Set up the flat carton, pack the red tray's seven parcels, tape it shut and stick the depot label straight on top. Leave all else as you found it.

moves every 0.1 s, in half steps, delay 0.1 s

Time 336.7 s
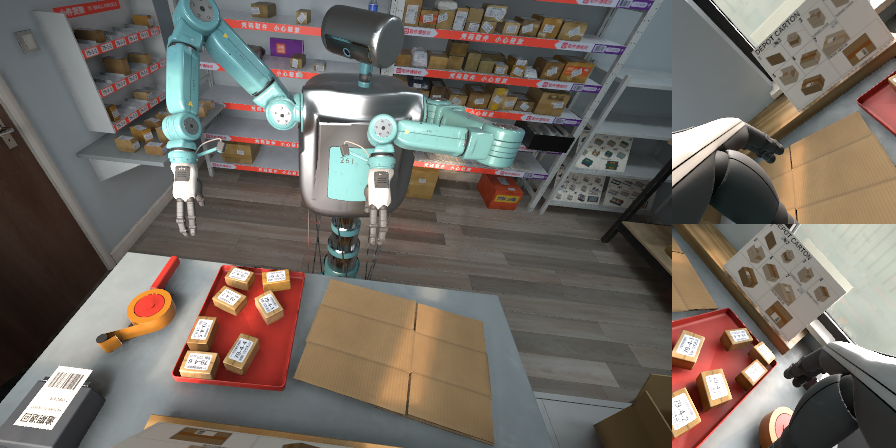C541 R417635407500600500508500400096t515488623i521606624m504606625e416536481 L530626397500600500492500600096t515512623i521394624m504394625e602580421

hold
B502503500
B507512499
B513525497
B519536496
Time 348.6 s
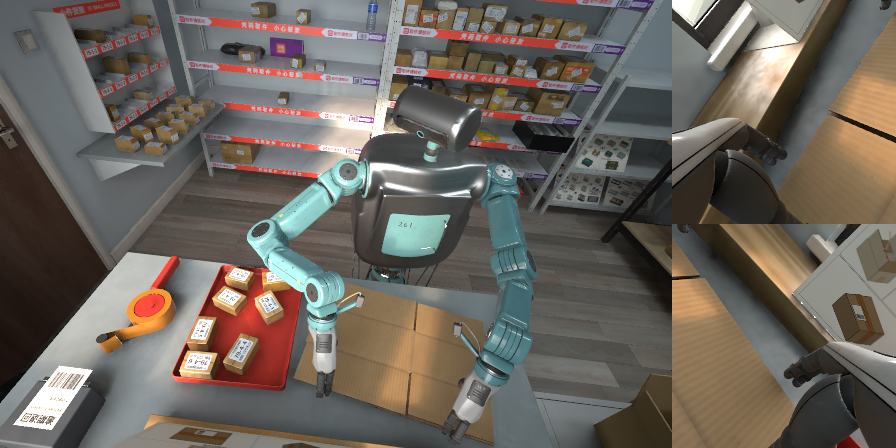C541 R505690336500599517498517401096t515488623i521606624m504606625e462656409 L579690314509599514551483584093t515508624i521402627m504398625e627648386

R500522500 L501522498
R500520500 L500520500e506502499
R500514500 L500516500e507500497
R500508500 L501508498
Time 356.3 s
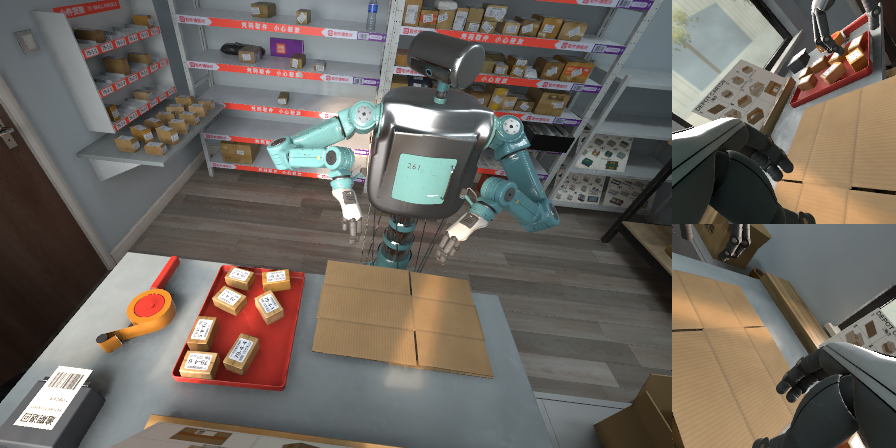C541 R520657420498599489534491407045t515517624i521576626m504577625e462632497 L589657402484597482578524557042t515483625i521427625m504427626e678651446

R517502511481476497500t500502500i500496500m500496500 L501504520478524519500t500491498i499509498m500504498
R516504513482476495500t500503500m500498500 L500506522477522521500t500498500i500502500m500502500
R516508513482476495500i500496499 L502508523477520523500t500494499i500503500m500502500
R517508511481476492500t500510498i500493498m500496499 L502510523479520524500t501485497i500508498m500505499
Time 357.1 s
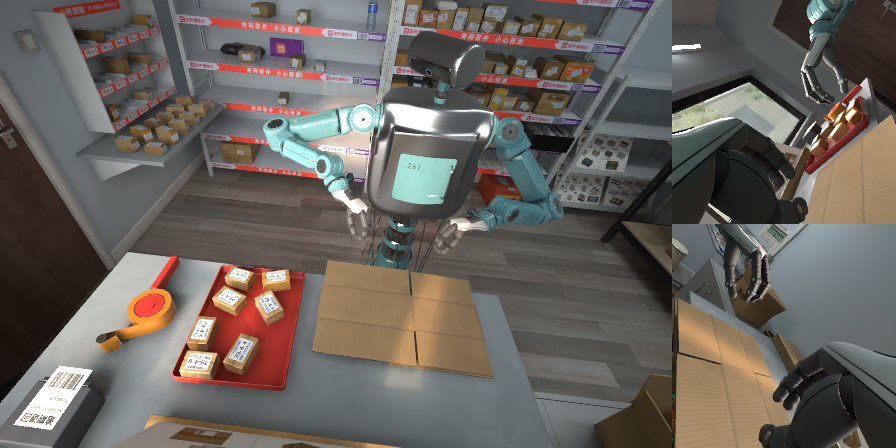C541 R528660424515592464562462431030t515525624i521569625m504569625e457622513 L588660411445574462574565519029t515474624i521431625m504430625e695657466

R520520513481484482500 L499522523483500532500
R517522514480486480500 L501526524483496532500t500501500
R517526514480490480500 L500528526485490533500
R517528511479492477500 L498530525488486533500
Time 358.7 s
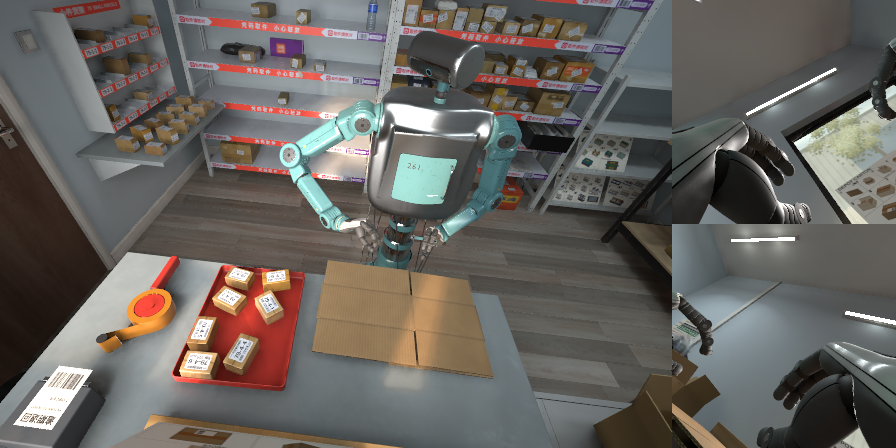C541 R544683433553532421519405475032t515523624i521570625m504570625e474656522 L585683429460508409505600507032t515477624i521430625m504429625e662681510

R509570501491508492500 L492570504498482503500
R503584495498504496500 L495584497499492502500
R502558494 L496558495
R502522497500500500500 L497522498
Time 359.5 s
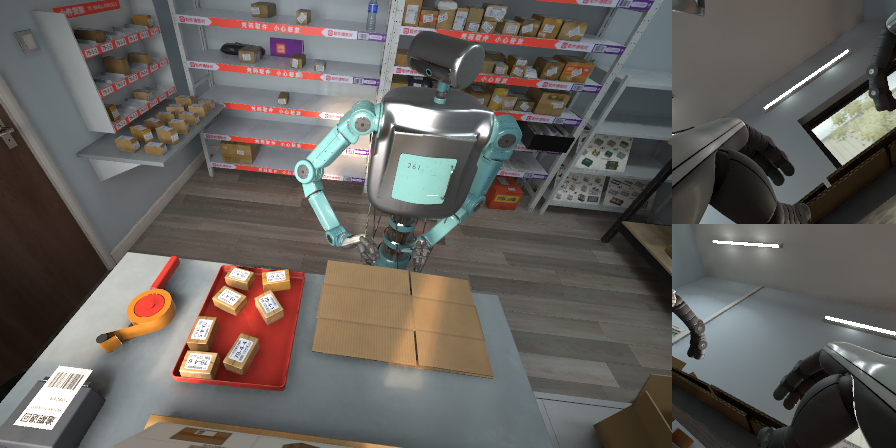C541 R545698433550524417512403480032t515523624i521570625m504570625e484666519 L584699429471505404501600505032t515477624i521430625m504429625e650682506

hold
R498500499 L498502499
hold
hold
hold
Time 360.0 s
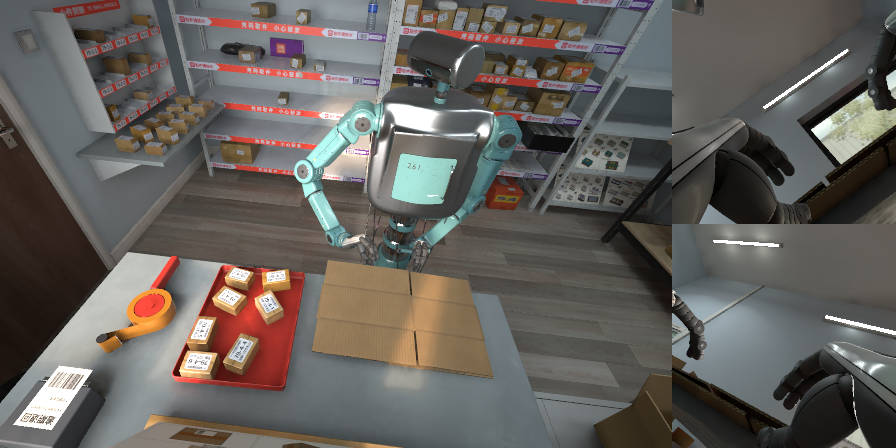C541 R545698432550524417513403480032t515523624i521570625m504570625e484665519 L584699429471505404501600505032t515477624i521430625m504429625e650682506

R497500483 L497500486
R495500468 L494500472
R492500461 L493500467
R491500463 L493500467
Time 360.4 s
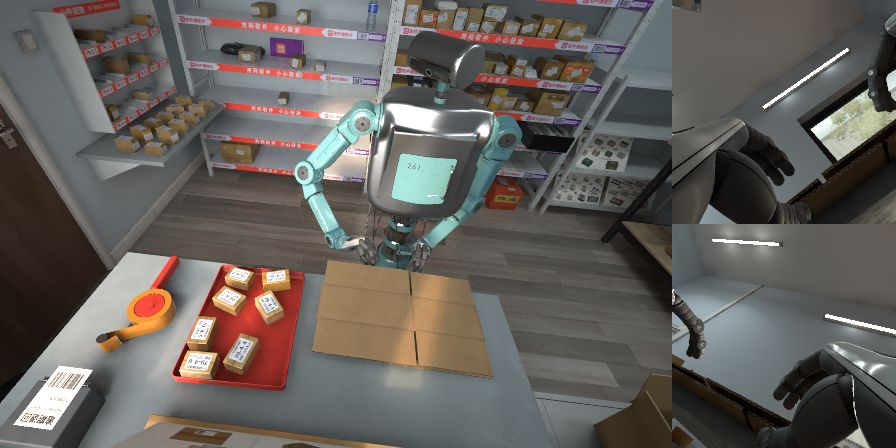C541 R544698427550524417513403480032t515523624i521570625m504570625e485666516 L583699425471505404502600505032t515477624i521430625m504429625e648682503

R493500464 L493500467e491500470
R494500465 L494500470
R497500479 L496500481
hold
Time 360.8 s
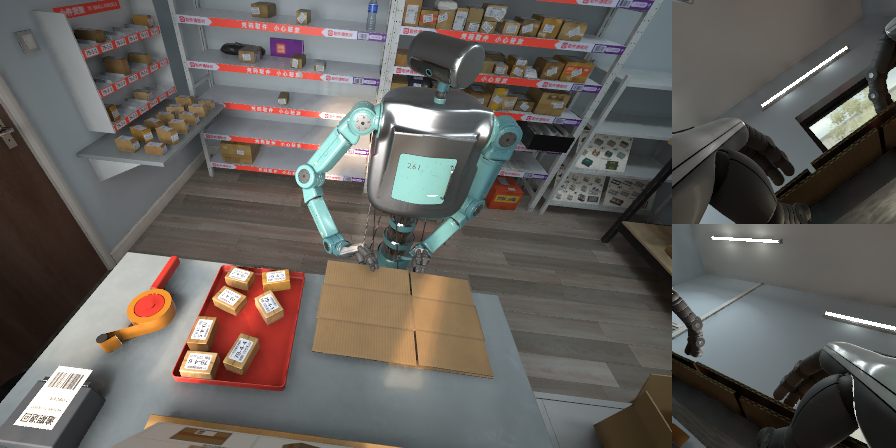C541 R543698420551524417512403480032t515523624i521570625m504570625e486667512 L582699419471505404501600505032t515477624i521430625m504429625e647682498

R500500500
Rt500503500i500498500m500497500 Lt500498500i500502500m500503500
Rt500505500i500495500m500495500 Lt500496500i500504500m500505500
Rm500495500 Lt500496500
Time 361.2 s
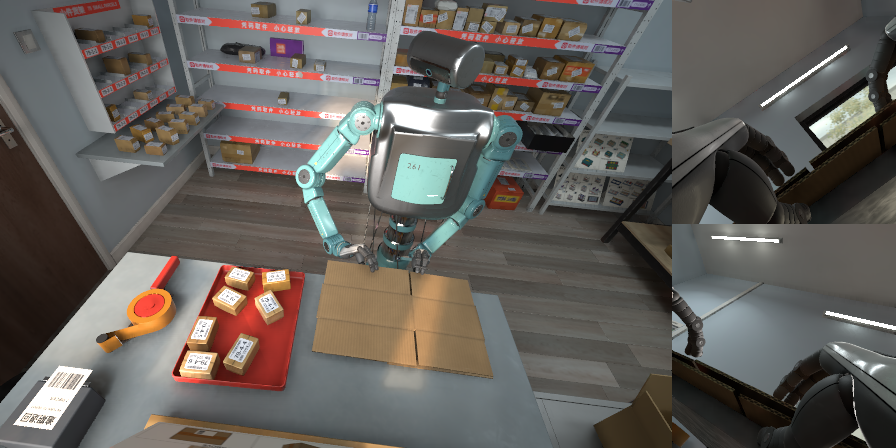C541 R543698420550524417513403480028t515525624i521568625m504568625e486667511 L582699419471505404501600505029t515475624i521431625m504432625e646682497

Rt500504500i500495500m500495500 Lt500498500i500501500m500501500
Rt500504500i500495500m500495500 Lt501490498i500506499m500503499
Ri500495500m500495500 Lt500499500i500500501m500501500
Rt500503500i500495500m500495500 Lt500492498i500505499m500504499
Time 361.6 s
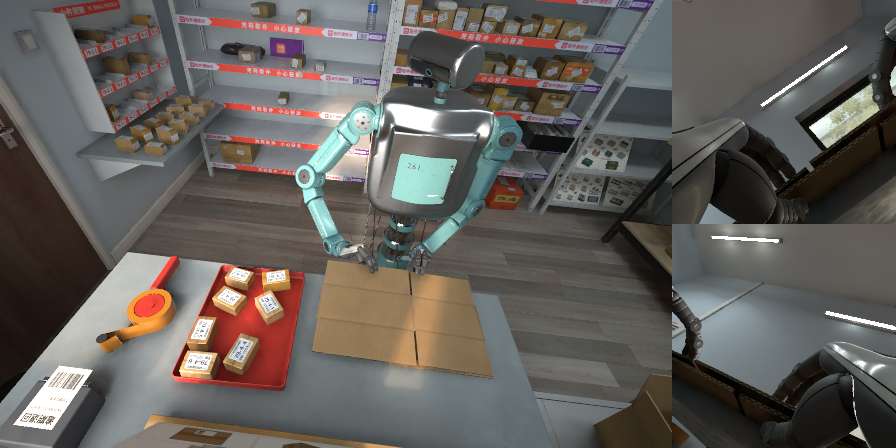C541 R543698420550524417513403480016t515530624i521562625m504562625e486667511 L582699419471505404501600505018t516468623i521436625m504435625e646682498

Rt500504500i500495500m500495500 Lt499503501i500499500m500499500
Ri500495500m500495500
Rt500504500i500498500m500500499 Li500498501
Rt500505499i500496499m500498499
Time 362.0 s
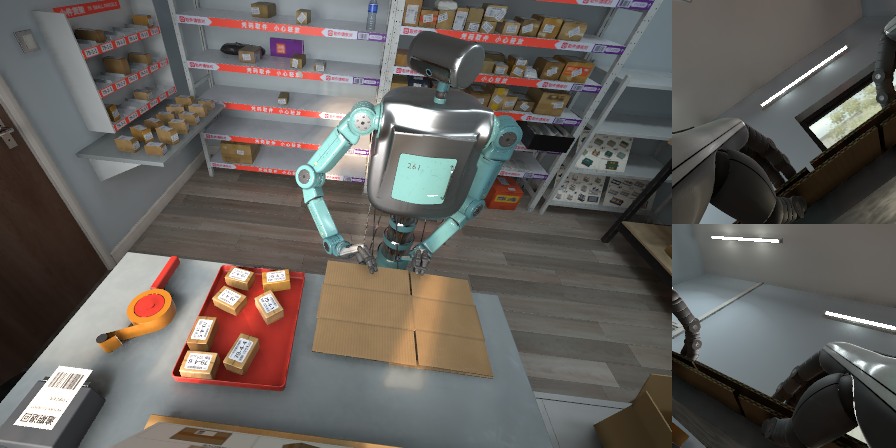C541 R543698420550524417512403480011t515533625i521558626m504559626e486667511 L582699419471505404502600505021t515471624i521435625m504434625e646682498

Rt501514495i499490496m500495497 Lt500501500
Rt502523491i499484493m500491496
Rt502524490i499483493m500490496
Rt503524490i499483493
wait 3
Le510500485
Le519498467
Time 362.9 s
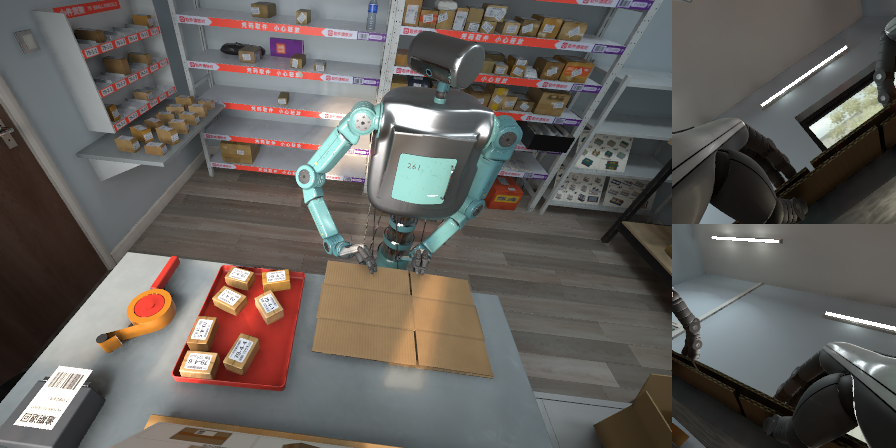C541 R543698420550524417512403480008t515535624i520557625m504558625e486667511 L582699419471505404501600505022t515471624i521435626m504434625e647682496

Le522496459
Le519496457
Le516494458
Le511492457
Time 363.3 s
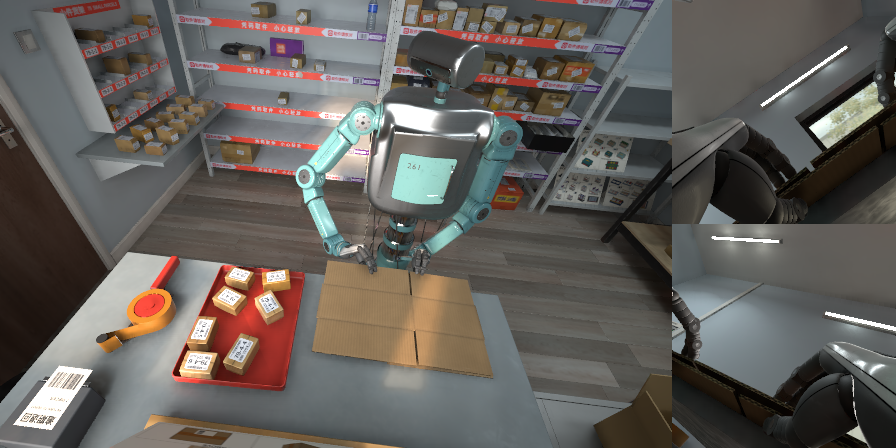C541 R543698420550524417512403480008t515535624i520557625m504558625e486667511 L582699419471505404501600505022t515471624i521435626m504434625e651681488

Le508490455
Le505488456
R500500500 Le503488456
R500484500 L500502500
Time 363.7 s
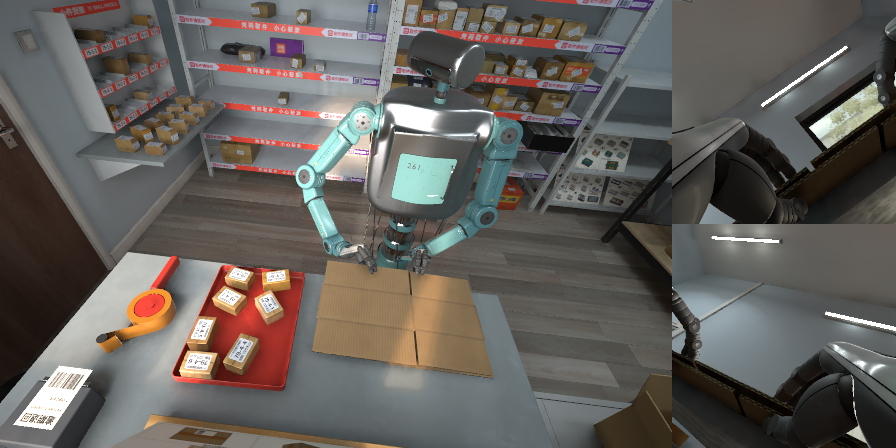C541 R543698420550524417512403480008t515535624i520557625m504558625e486667511 L582699419471505404501600505022t515471624i521435626m504434625e653679478

R498466499e478482505 L500506500
R498452499 L501506503
R499450497 L501508503
R499452497 L499510502
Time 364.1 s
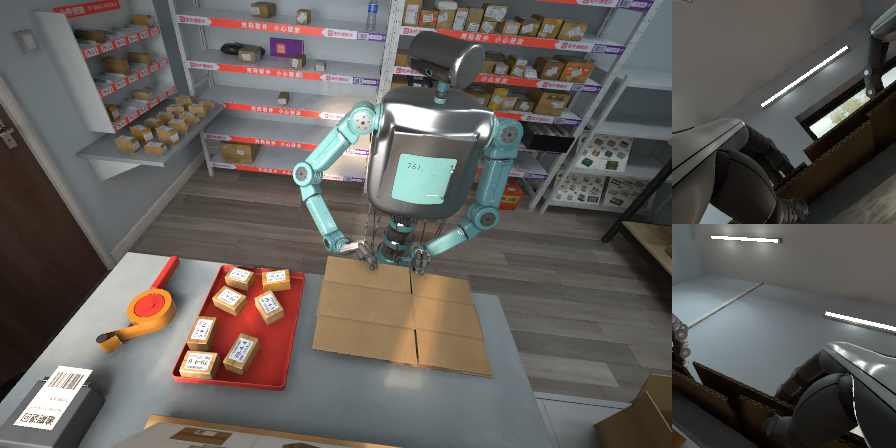C541 R543691420550524417513403479007t515534624i520556625m504557625e482664513 L582700419471505404501600504024t515471624i521432626m504433625e652678478

R498452499 L494512501i500505499m500503500
R500466500 L481510504i500507498m500505499
R498482499 L465510506i499510497m500508498e464500500
L452510507i499512497m501509497e452498500
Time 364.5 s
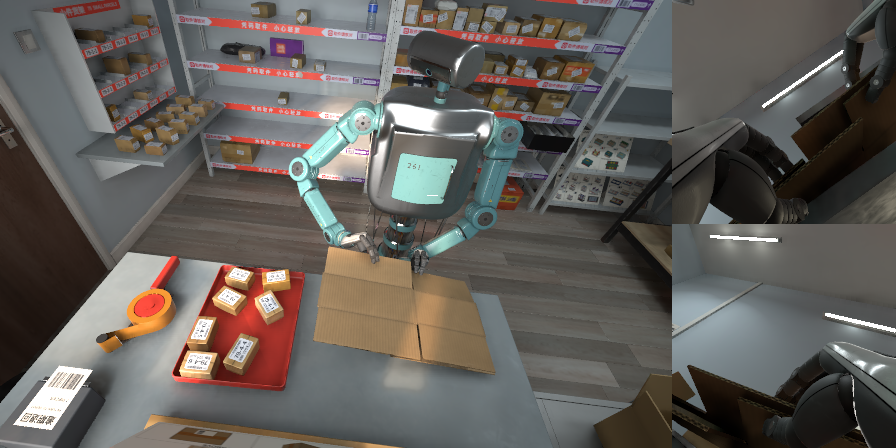C541 R543684420550525417513403479007t514533624i520555625m504556625e479661514 L580700419471504404501600504029t515471624i521427627m504429627e649678478

Rt505527490i500488495 L448508506i500513497m501510497
L452504504m501510497
Rt507528489i500491496m501494497 L458504501i501512498m501510498
R506498502 L469504496i500501500m501512497
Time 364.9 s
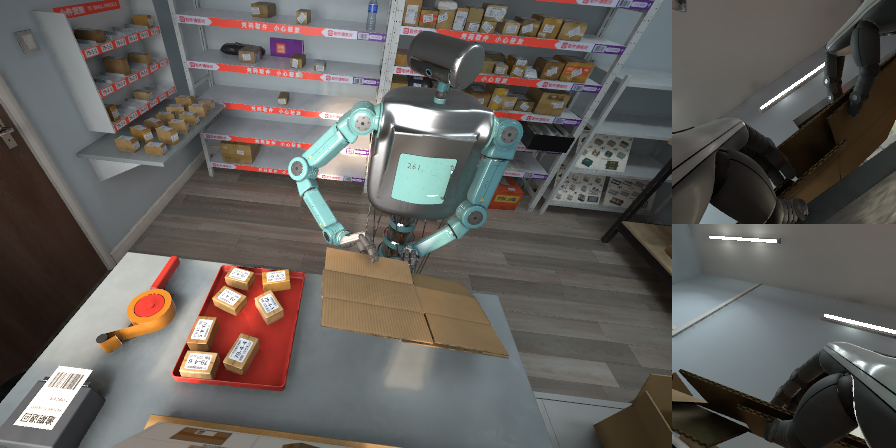C541 R542683419550524417513403480008t512531624i520552624m504556625e479661514 L570700421472504404501600504022t515472624i521439624m503430626e638678479

L477502492i500497502m501508498
Rt507529489 L487500491t500496500i500497501m500497500
Li500497501m500494501
Rt507527489i500488495m500493497 Lt500496500i500499500
